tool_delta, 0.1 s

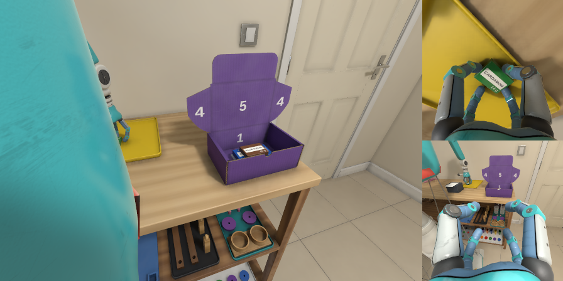R 324 132 -99, -45 15 88, 67 71 22, 60, tips 0 -37 123, 36 0 123, 0 36 123, -37 0 123. L -338 319 525, 0 100 0, -96 0 -28, 46, tips 0 30 124, 32 0 124, 0 -30 123, -33 0 124. Base. Head 57 31. Camera 338, 0 52 85, 100 0 0

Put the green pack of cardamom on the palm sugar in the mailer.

R500500500500500500501t500500500i500500500m500500500r500500500 L500500500500500500491t500498499i495500498m500502499r505500498 B500500500 E499500
